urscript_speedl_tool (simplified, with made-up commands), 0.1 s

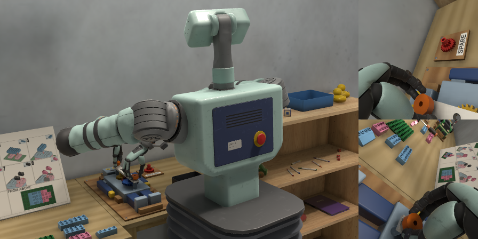R -174 652 1595, 1 100 1, -94 1 -35, 19, tips 13 24 104, 20 55 105, 4 56 105. L -260 653 1737, -1 100 -1, -9 -1 -100, 32, tips 12 -17 104, 20 -61 105, 6 -61 105. Base. Camera 754, 0 27 96, 100 2 0

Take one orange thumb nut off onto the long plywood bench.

right: speedl(in_tool([0.001, 0.004, -0.005, 0.02, -0.03, -1.69]), a=5)
right: rq_move(243)
right: set_thumb([0.000, 0.000, 0.000])
right: set_index([0.000, 0.000, 0.000])
right: set_middle([0.000, 0.000, 0.000])
left: speedl(in_tool([-0.001, 0.002, -0.005, 0.00, -0.01, 1.77]), a=5)
left: rq_move(153)
left: set_thumb([0.000, 0.000, 0.000])
left: set_index([0.000, 0.000, 0.000])
left: set_middle([0.000, 0.000, 0.000])
set_base([0.000, 0.000, 0.00])
